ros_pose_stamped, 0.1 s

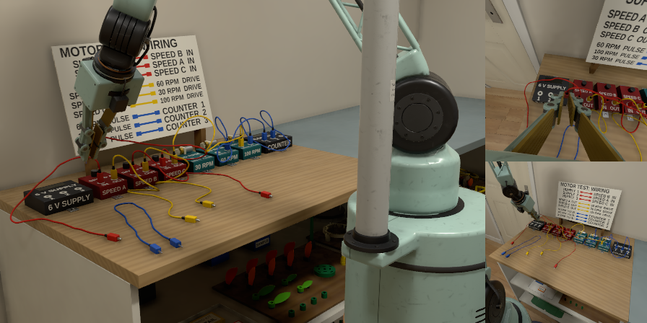R 713 302 140, 55 1 -83, 0 -100 -1, 12. Camera -522 988 489, 69 -67 -27, -70 -71 -2
pose: {position: {x: 0.7131, y: 0.3018, z: 0.1403}, orientation: {x: -0.957, y: 0.003, z: -0.289, w: 0.004}}
gripper: {position: 0.0116}

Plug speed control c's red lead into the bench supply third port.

pose: {position: {x: 0.7282, y: 0.3147, z: 0.1133}, orientation: {x: -0.958, y: 0.003, z: -0.286, w: 0.006}}
gripper: {position: 0.0000}
